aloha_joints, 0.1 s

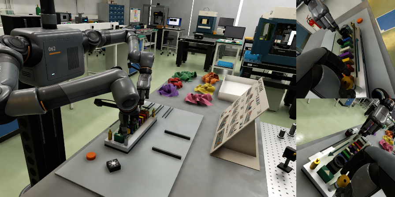R joints 51 51 -41 98 103 -84 -59, 541 -108 111, 1 0 -100, -31 95 0, 27, tips 17 25 124, 25 68 125, 6 68 125, -13 40 66. L joints 45 92 -53 137 92 -43 -9, 452 168 110, -1 1 -100, -44 90 1, 28, tips 17 -25 123, 26 -70 124, 6 -68 124, -13 -40 66. Torso joints 657. Base. Camera 888 -692 545, -38 83 -40, 89 44 7
[0.786, 1.604, -0.928, 2.391, 1.607, -0.742, -0.155, 0.29, 0.017, -0.025, 0.123, 0.026, -0.070, 0.124, 0.006, -0.068, 0.124, -0.013, -0.040, 0.066, 0.897, 0.883, -0.712, 1.705, 1.804, -1.464, -1.025, 0.28, 0.017, 0.025, 0.124, 0.025, 0.068, 0.125, 0.006, 0.068, 0.125, -0.013, 0.040, 0.066, 0.657, 0.000, 0.000, 0.000]

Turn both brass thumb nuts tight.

[0.742, 1.637, -0.949, 2.468, 1.325, -0.689, 0.218, 0.22, 0.017, -0.029, 0.123, 0.026, -0.066, 0.124, 0.006, -0.063, 0.124, -0.013, -0.040, 0.067, 0.976, 0.797, -0.738, 1.565, 1.862, -1.644, -1.273, 0.20, 0.017, 0.028, 0.124, 0.025, 0.063, 0.125, 0.006, 0.063, 0.125, -0.013, 0.040, 0.066, 0.657, 0.000, 0.000, 0.000]
